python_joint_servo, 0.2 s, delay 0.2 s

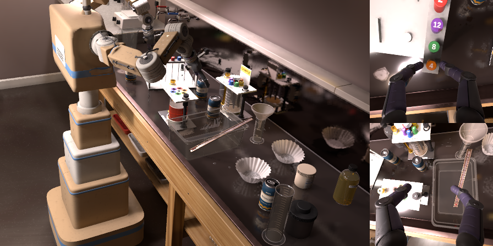R joints 102 80 -70 118 -84 3 -139, 415 -421 309, 54 17 -82, 3 -98 -18, 84, tips 0 -51 146, 0 50 146. L joints 122 13 -124 105 -56 11 -95, 427 149 197, 21 -2 -98, -9 -100 0, 33, tips 0 25 146, 0 -24 147. Torso joints 569. Base. Camera -480 -1863 1059, 43 75 -50, 89 -46 7
right.servo_j([1.773, 1.401, -1.223, 2.054, -1.466, 0.060, -2.422])
right.gripper.move(0.084)
right.move_thumb(0.000, -0.051, 0.146)
right.move_index(0.000, 0.050, 0.146)
left.servo_j([2.129, 0.229, -2.162, 1.831, -0.978, 0.194, -1.663])
left.gripper.move(0.033)
left.move_thumb(0.000, 0.025, 0.146)
left.move_index(0.000, -0.024, 0.147)
torso.move(0.569)
base.move(0.000, 0.000, 0.000)

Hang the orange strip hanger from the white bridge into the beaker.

left.gripper.move(0.021)
left.move_thumb(0.000, 0.018, 0.146)
left.move_index(0.000, -0.019, 0.147)
